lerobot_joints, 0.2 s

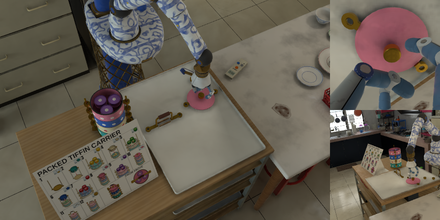R joints -16 42 7 100 -8 38 -68, 509 173 63, 0 0 -100, -10 99 0, 56, tips 0 29 102, 35 19 147, -35 19 147. Torso joints 582. Base. Camera 1308 -420 1419, -49 25 -84, 46 89 -1
{"j1.pos": -15.6, "j2.pos": 42.5, "j3.pos": 7.3, "j4.pos": 99.8, "j5.pos": -8.3, "j6.pos": 38.2, "j7.pos": -68.2, "grip.pos": 40, "thumb_x.pos": 0.0, "thumb_y.pos": 28.7, "thumb_z.pos": 102.2, "index_x.pos": 34.8, "index_y.pos": 19.5, "index_z.pos": 147.0, "middle_x.pos": -34.7, "middle_y.pos": 19.3, "middle_z.pos": 146.8, "t1.pos": 581.6, "forward.pos": 0.0, "left.pos": 0.0, "turn_left.pos": 0.0}

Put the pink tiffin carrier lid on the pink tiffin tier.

{"j1.pos": -15.7, "j2.pos": 44.6, "j3.pos": 7.1, "j4.pos": 99.7, "j5.pos": -8.7, "j6.pos": 36.0, "j7.pos": -68.0, "grip.pos": 39, "thumb_x.pos": 0.0, "thumb_y.pos": 28.7, "thumb_z.pos": 102.2, "index_x.pos": 34.5, "index_y.pos": 19.4, "index_z.pos": 147.0, "middle_x.pos": -34.1, "middle_y.pos": 18.6, "middle_z.pos": 146.7, "t1.pos": 581.6, "forward.pos": 0.0, "left.pos": 0.0, "turn_left.pos": 0.0}
